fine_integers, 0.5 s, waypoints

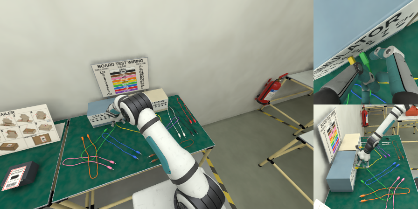R 777 250 937, 52 1 -86, -86 -2 -52, 39, tips 0 28 99, 21 -3 142, 16 22 109, -16 22 108, -18 -1 141. Base. Camera 22 162 1731, 69 -24 -68, -32 -95 0
77653,24993,93720,-19331,18923,-5292,3943,0,2836,9946,2143,-296,14238,1620,2219,10869,-1611,2204,10822,-1816,-113,14121,0,0,0

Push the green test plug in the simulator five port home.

76278,24952,93423,-19298,19258,-5242,3939,0,2851,9981,1629,-393,14339,1571,2215,10902,-1558,2224,10783,-1758,-460,14515,2,-1,-2
